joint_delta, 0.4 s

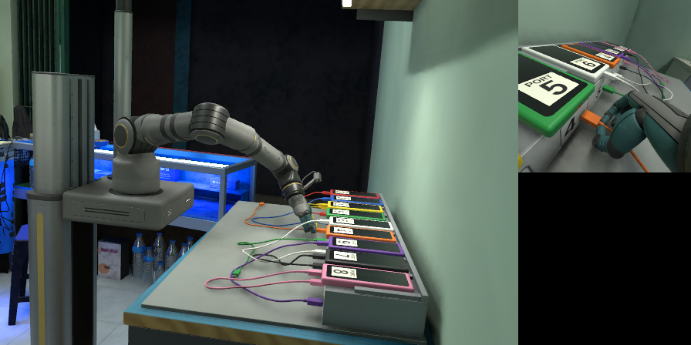R joints 31 75 65 97 63 -88 -10, 571 22 876, 50 1 -87, 2 -100 0, 0, tips 14 30 91, 16 45 93, 6 37 62. Torso joints 586. Base. Camera 612 -1247 1250, -16 97 -17, 98 17 6

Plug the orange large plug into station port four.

R484514506456518495502500t502511493i503489492m500500495 B500500500
